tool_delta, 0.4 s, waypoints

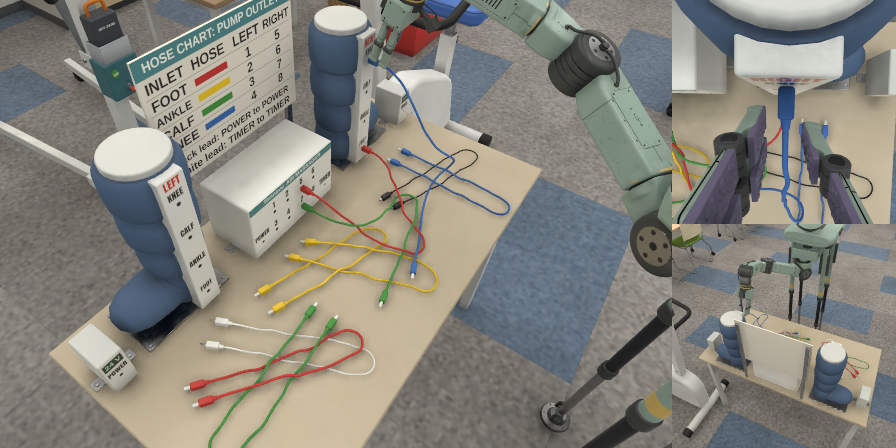R 120 563 1006, -24 96 17, 58 0 82, 27. Base. Camera 913, 1 76 65, 100 -2 0

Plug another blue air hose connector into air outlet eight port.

R449470486509499470500 B500500500
